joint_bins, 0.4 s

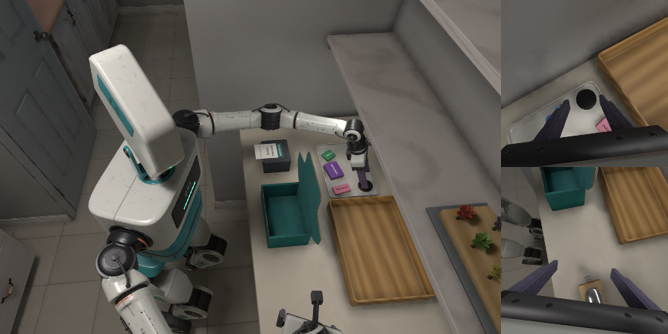R joints 77 42 -55 78 -88 101 -51, 545 -227 142, 3 36 -93, 100 -7 0, 128. L joints 77 35 -61 48 -115 74 5, 714 369 58, 41 -3 -91, -7 -100 0, 71. Torso joints 306. Base. Camera 427 -440 1089, -13 58 -80, 97 23 1

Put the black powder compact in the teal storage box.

128 128 128 127 128 128 128 255 126 123 127 119 128 122 124 141 128 128 128 128
